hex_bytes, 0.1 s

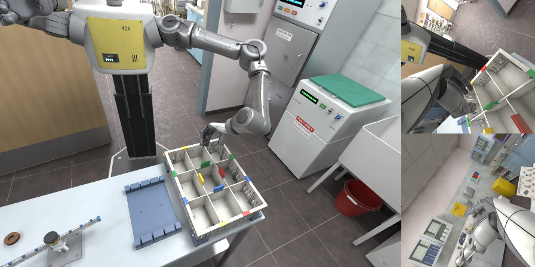R -310 92 448, 80 -14 -58, -57 9 -82, 104, tips 9 -10 133, 25 112 135, 7 113 135, -11 113 131. L 98 594 554, -34 91 -25, 49 -6 -87, 30, tips 15 -28 134, 26 -74 135, 7 -73 136, -11 -73 131. Camera 787, 7 68 73, 99 -10 0

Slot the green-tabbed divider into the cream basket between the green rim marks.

8008008008008008000008008008008008008008008008008008008007FE73973A8008008008927EE82E8017FD7D27FC7FD7DD8048007CE801
